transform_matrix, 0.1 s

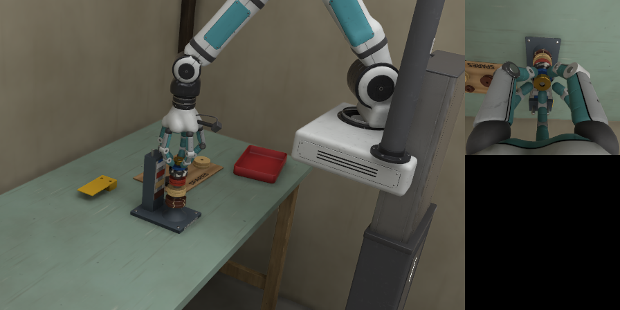R 458 262 188, 0 0 -100, 72 69 0, 37, tips 0 -26 146, 25 -9 147, 16 22 146, -16 21 146, -25 -8 147. Camera -269 1315 789, 43 -80 -41, -85 -52 12
matrix: -0.691 0.723 0.002 0.458 0.723 0.691 -0.002 0.262 -0.003 0.000 -1.000 0.188; gripper: 0.037; thumb: 0.000 -0.026 0.146; index: 0.025 -0.009 0.147; middle: 0.016 0.022 0.146; ring: -0.016 0.021 0.146; little: -0.025 -0.008 0.147

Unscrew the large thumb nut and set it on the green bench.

matrix: -0.304 0.953 0.001 0.458 0.953 0.304 -0.003 0.262 -0.003 0.000 -1.000 0.188; thumb: 0.000 -0.027 0.146; index: 0.026 -0.009 0.147; ring: -0.015 0.021 0.146; little: -0.025 -0.008 0.146
